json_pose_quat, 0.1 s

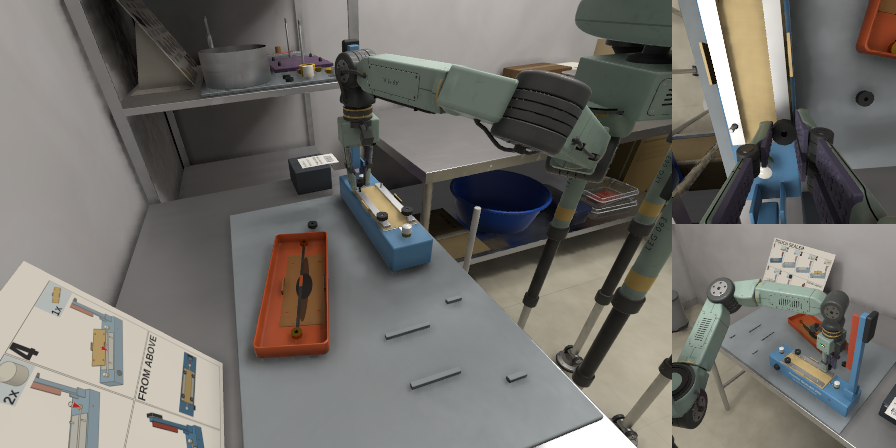R 698 -67 921, 0 0 -100, 98 17 0, 22. Base. Camera 749 674 1281, 2 -84 -55, -100 2 -6
{"arm": {"position": [0.698, -0.067, 0.921], "rotation": [0.000, 0.643, 0.766, 0.000], "gripper": 0.022}, "base": [0.000, 0.000, 0.000]}

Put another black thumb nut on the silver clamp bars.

{"arm": {"position": [0.698, -0.067, 0.914], "rotation": [0.000, 0.643, 0.766, -0.001], "gripper": 0.000}}
